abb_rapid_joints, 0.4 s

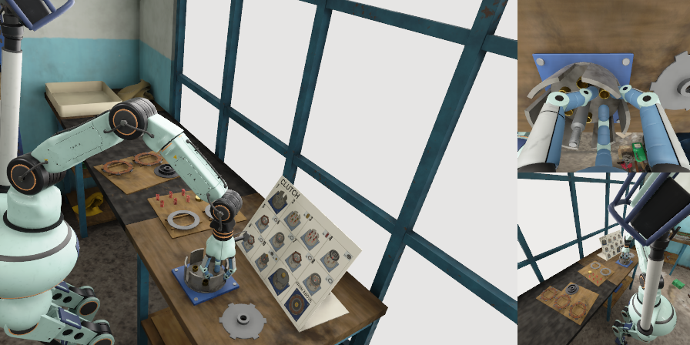R joints 48 40 83 9 51 67, 369 -427 49, 0 1 -100, -50 -87 0, 24, tips 0 -18 146, 16 9 146, -20 11 146. Torso joints 240. Base. Camera -159 -1184 922, 56 68 -48, 81 -57 15
MoveAbsJ [47.5,40.3,83.2,9.0,50.9,67.1], vmax, fine, tool0;
g_MoveTo 23.7;
Set_thumb [0.0,-18.2,146.3];
Set_index [16.2,9.5,146.1];
Set_middle [-19.5,11.3,145.9];
Set_torso [240.3];
Set_base [0.0,0.0,0.0];

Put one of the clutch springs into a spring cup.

MoveAbsJ [46.9,31.7,84.8,8.2,57.6,69.0], vmax, fine, tool0;
g_MoveTo 25.5;
Set_thumb [0.0,-20.2,146.3];
Set_index [18.2,10.5,146.1];
Set_middle [-17.5,10.3,145.9];
Set_base [-0.1,-0.2,0.0];
